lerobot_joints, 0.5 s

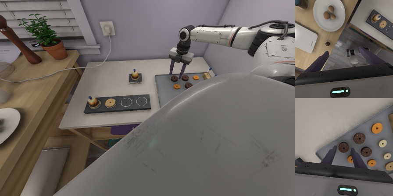R joints 82 82 -94 82 91 -78 78, 406 -563 48, 0 0 -100, -98 -22 0, 59. L joints 132 47 -110 99 119 -98 49, 428 241 317, 0 0 -100, 0 -100 0, 128. Torso joints 335. Base. Head -42 53. Camera 125 -50 516, 45 -40 -80, -67 -74 0
{"right_j1.pos": 81.7, "right_j2.pos": 81.8, "right_j3.pos": -93.8, "right_j4.pos": 82.1, "right_j5.pos": 90.6, "right_j6.pos": -77.9, "right_j7.pos": 77.5, "right_grip.pos": 46, "left_j1.pos": 132.2, "left_j2.pos": 47.0, "left_j3.pos": -109.9, "left_j4.pos": 99.3, "left_j5.pos": 119.5, "left_j6.pos": -97.6, "left_j7.pos": 49.4, "left_grip.pos": 100, "t1.pos": 335.5, "forward.pos": 0.0, "left.pos": 0.0, "turn_left.pos": 0.0, "pan.pos": -42.0, "tilt.pos": 53.0}

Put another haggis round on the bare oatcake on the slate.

{"right_j1.pos": 78.6, "right_j2.pos": 80.7, "right_j3.pos": -94.9, "right_j4.pos": 80.6, "right_j5.pos": 91.0, "right_j6.pos": -73.8, "right_j7.pos": 77.2, "right_grip.pos": 46, "left_j1.pos": 132.2, "left_j2.pos": 47.0, "left_j3.pos": -109.9, "left_j4.pos": 99.3, "left_j5.pos": 119.5, "left_j6.pos": -97.6, "left_j7.pos": 49.4, "left_grip.pos": 100, "t1.pos": 335.5, "forward.pos": -0.1, "left.pos": 0.0, "turn_left.pos": 0.0, "pan.pos": -41.9, "tilt.pos": 53.0}
